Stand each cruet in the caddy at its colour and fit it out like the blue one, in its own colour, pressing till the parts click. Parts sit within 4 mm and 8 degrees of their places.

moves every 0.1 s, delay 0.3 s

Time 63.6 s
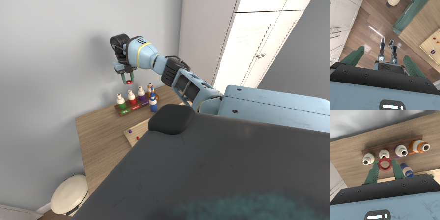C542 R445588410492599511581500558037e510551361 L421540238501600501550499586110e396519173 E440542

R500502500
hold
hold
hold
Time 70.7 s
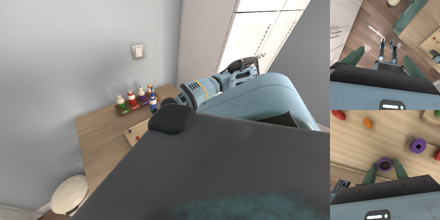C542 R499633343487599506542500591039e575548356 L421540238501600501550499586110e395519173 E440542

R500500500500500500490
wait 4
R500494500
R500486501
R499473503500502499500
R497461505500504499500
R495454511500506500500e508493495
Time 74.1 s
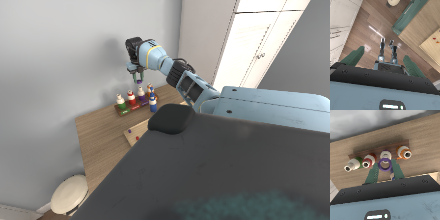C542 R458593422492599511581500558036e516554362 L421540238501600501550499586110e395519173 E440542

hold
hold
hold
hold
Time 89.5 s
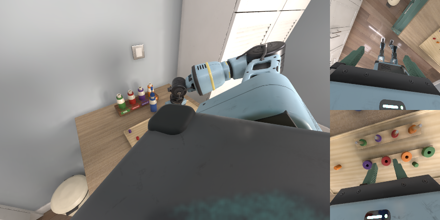C542 R512623373492599512582500558044e584535349 L421540238501600501550499586110e395519173 E440542

R500510501
R500507500
hold
hold
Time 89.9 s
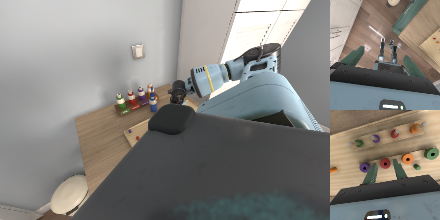C542 R513628374492599511582500558044e582537350 L421540238501600501550499586110e395519173 E440542

R500500500500500500460
R500500500500500500460
R500500500500500500464
hold
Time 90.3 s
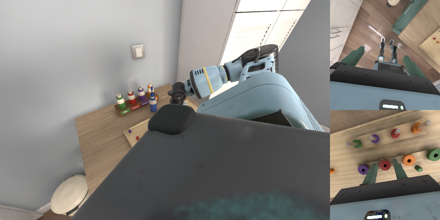C542 R513630374492599512582500558044e582537351 L421540238501600501550499586110e395519173 E440542

R500499500
R500494500
R500486500
R499473501
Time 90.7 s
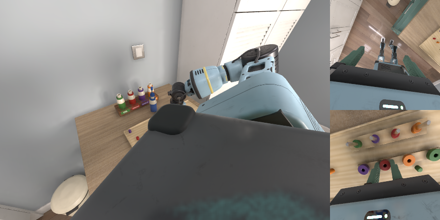C542 R513630374492599512582500558029e582537351 L421540238501600501550499586110e395519173 E440542

R497461502
R494453504
R490449506
R484450509
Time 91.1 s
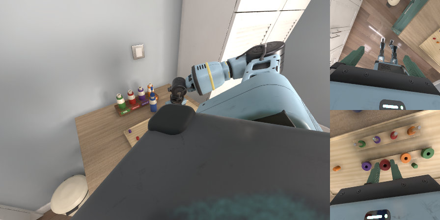C542 R512621374492599512582500558029e583535349 L421540238501600501550499586110e395519173 E440542

R477453513e490517511
R469460517
R463466520
R457475523
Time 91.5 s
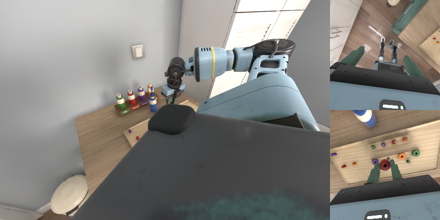C542 R507600377492599511582500558029e585532348 L421540238501600501550499586110e395519173 E440542

R454483525501500500500
R452491526
R450495526
R450499526
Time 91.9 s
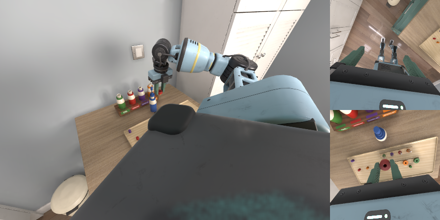C542 R491586385492599510582501558029e570548358 L421540238501600501550499586110e395519173 E440542

R450502526e442503504
R451502526502500500500e446493501
R452501526e446490497
R457503524
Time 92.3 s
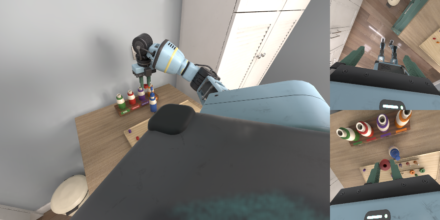C542 R470585396492599509581501558029e543561364 L421540238501600501550499586110e395519173 E440542

R462505521
R471510516
R480512512
R490511508
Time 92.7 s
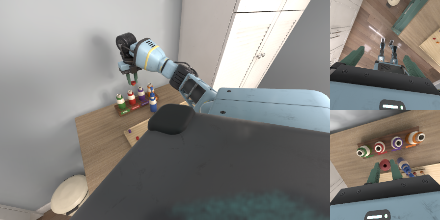C542 R450586407492599510581501558029e515556362 L421540238501600501550499586110e395519173 E440542

R496508504
hold
R500503501
hold
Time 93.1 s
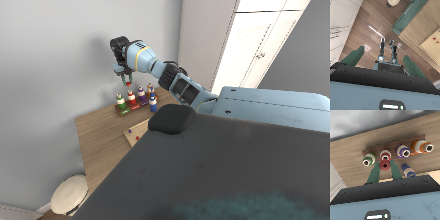C542 R444590410492599511581500558029e508555360 L421540238501600501550499586110e395519173 E440542

hold
hold
hold
hold
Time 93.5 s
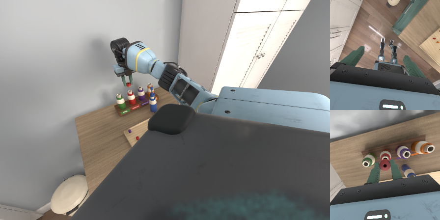C542 R444591410492599511581500558029e508556360 L421540238501600501550499586110e395519173 E440542

R500505500
R500510500
R500515500
R500516500
R500515500
R500513500
R500514499
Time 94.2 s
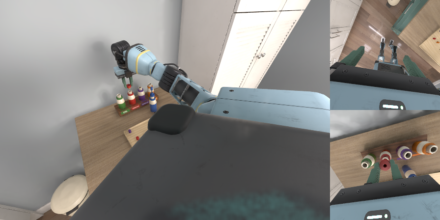C542 R444596410492599511582500558029e509559360 L421540238501600501550499586110e395519173 E440542

R500515500
R500515500
R500517500
R500518500
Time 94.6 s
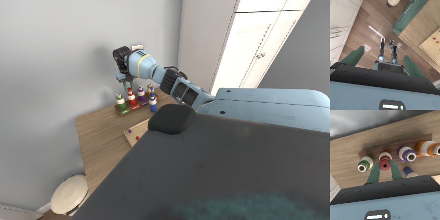C542 R444601410492599511582500558029e509561360 L421540238501600501550499586110e395519173 E440542

hold
hold
hold
R500510501
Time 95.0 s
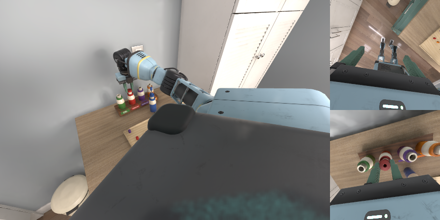C541 R443602411491599512582500558029e509562361 L421540238501600501550499586110e395519174 E440542

R500502501499500499515
R500501500499500499500
R500500500
hold
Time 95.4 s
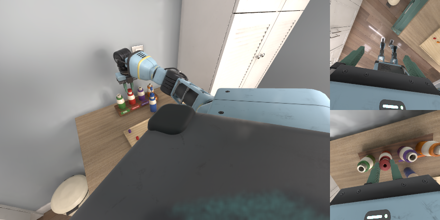C541 R443601411491599512582500558029e510561360 L421540238501600501550499586110e395519173 E440542

R500497499
R500494500
R501489500
R507481495
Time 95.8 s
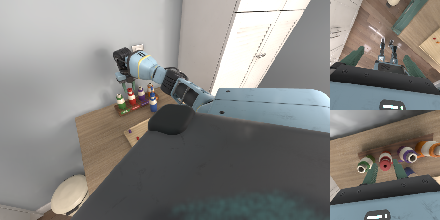C542 R444601410492599511582500558044e510561360 L421540238500600501550499586110e395519173 E440542

R515478488
R526483480
R535494472
R541502468
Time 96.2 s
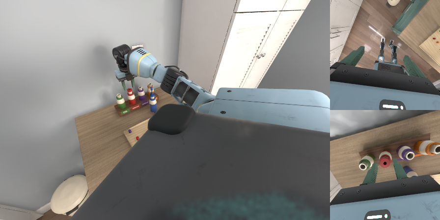C542 R446595409492599512582500558044e514559361 L421540238501600501550499586110e396519173 E440542

R542506466
R542507466
R543508465
R543509465
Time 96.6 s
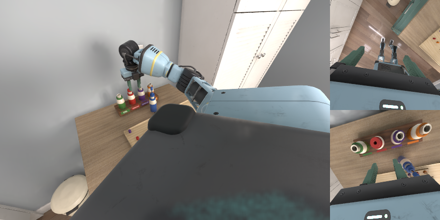C542 R458592399492599512582500558044e530562364 L421540238501600501550499586110e395519173 E440542

R542510466
R541515466498500500500
R539520467
R535527471
